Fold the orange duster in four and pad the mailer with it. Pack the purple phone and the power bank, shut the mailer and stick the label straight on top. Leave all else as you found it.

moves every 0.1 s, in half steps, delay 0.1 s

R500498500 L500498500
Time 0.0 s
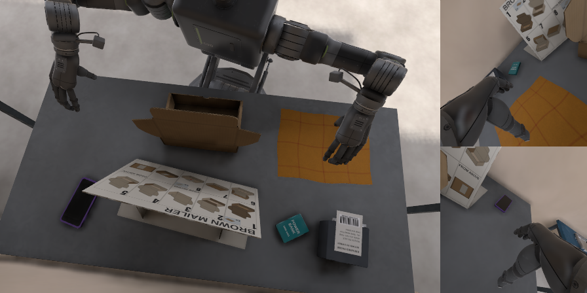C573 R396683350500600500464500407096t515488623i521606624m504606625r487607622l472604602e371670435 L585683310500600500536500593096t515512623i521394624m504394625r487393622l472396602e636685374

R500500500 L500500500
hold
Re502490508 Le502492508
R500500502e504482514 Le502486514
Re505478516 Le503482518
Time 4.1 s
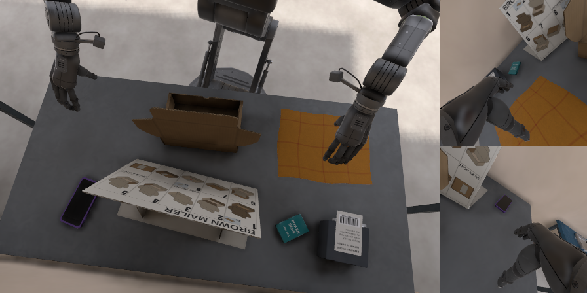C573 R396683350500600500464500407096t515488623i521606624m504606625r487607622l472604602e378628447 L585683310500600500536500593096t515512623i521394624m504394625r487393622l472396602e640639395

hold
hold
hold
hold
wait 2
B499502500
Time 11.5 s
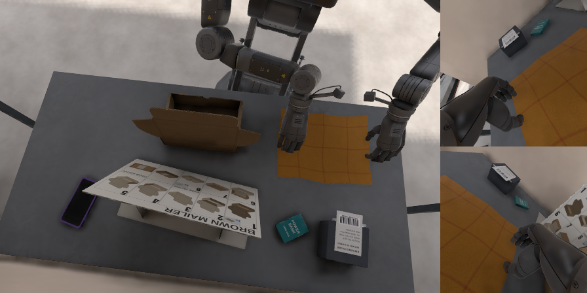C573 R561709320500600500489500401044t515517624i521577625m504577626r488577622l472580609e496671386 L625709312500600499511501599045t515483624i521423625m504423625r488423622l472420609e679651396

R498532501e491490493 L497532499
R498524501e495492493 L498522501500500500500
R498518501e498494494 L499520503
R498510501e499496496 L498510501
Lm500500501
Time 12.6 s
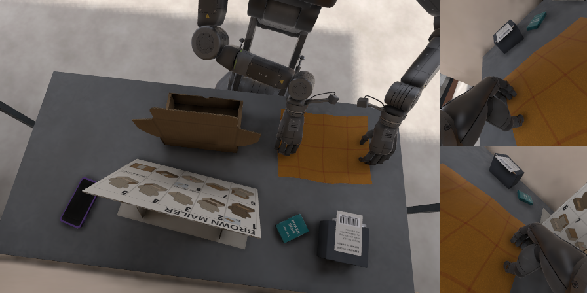C573 R561715320500600500489500401043t514518624i521576625m504576625r488574622l472576609e494668383 L625715312500600499512501599044t515483624i521424625m504423625r488426622l472424609e678654396

Rt502515497i500493499 L501508502t501485497i500508499m500505499r500503500l500503500
R496508499t501513498i500493499m500496500r500498500l500498500 L500508500t501485497r500502500l500502500
Ri500494500m500496500r500497500l500498500 Li500506500m500504500r500503500l500503500
Rt500505499m500496500r500497500l500497500 Lt501495500i500505500m500504500r500504500l500504500
Rt500504499i500495499m500496500r500496500l500496500 Lt500496500i500505500m500504500r500504500l500504500
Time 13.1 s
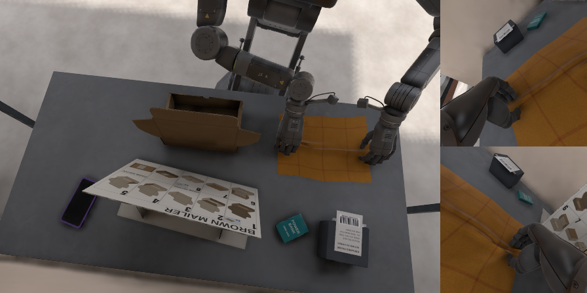C573 R561715319500600499489499401020t516534622i521568624m504570624r488569622l472571609e493667383 L625715312500600499512502599020t516467622i521432624m504430624r488431622l472429609e678654397

Rt500504499i500495499m500497500r500496500l500496500 Lt499509503i500499501m500500501r500499500l500499500
Ri500495500m500497500l500497500 Lt499508502i500497501m500498501r500502500l500502500
Rt500503500r500498500l500498500 Lt500500501i500501500m500500501r500503500l500503500
Ri500497500m500498500r500498500l500498500 Lt501493499i500504500m500502500
Rt500502500m500498500r500497500l500497500 Lt501490498i500505499
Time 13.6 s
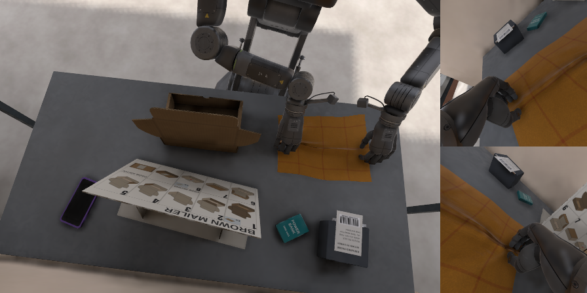C573 R561716319500600499489499401011t516538621i521563624m504565624r488564622l472567609e493667383 L625715312500600499512501599019t515467623i521434625m504432625r488435622l472433609e678654397

Rt500503499i500496499m500497500r500497500l500497500 Lt501491497i500505499m500503499r500502500l500502500
Lt500493498i500505499m500503499r500502500l500502500
Rt500503500r500498500l500498500 Lr500502500
Ri500498500m500499500 Lt500498500l500501500
Lt500499500i500502500m500502501r500502500l500502500
Rt500502500i500498500m500498501r500498500l501498500 Lt500499500i500502500
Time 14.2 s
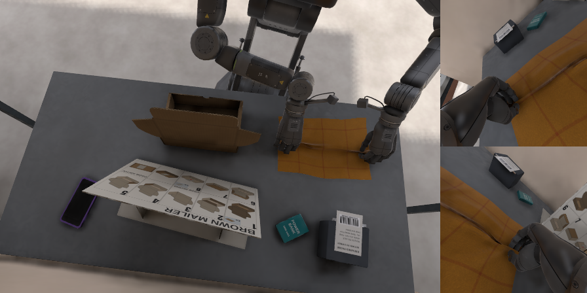C573 R561716319500600499489499401004t516542621i521560623m504562623r488561622l472563609e493667383 L625716312500600499512501599004t516457620i521439623m504436623r488438622l472435609e677654397

Ri500497500 Lt500498500i500502500
Rr500498500l500498500 Li500503500m500501500r500502500l501502500
Rt500503499i500497499m500498500r500498500l500498500 Lt500497500m500501500
Ri500497499r500498500l500498500 Lt500497499m500502500r500502500l500502500
Li500503499r500502500l500502500
Rm500499500 Lt500496499i500504499m500502500
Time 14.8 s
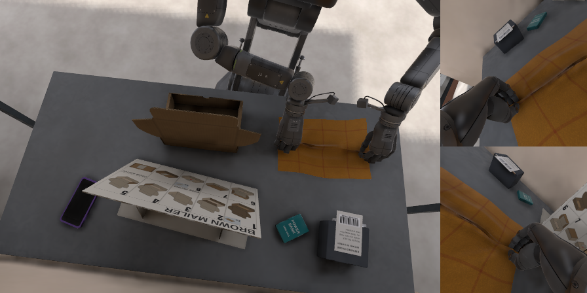C573 R561716319500600499488499401000t516543621i521558624m504559624r488557622l473559609e493667383 L625715312500600499512501599001t516456621i521441624m504439624r488442622l472440609e678654397

hold
Ll500501500
Ri500496499r500499500 Lm500502500r500501500l500501500
Rt500504499 Lt500496498i500505499
R497492497l500499500e499488490 L499494498r500501500l500501500
R497470486500500500500m500499500e492464471 L497472486500500500500t500495498r500501500
R495448474498500501500e487442458 L495450474m500501500
R494438470496500501500e490442461 L494438470497500499500m500501500
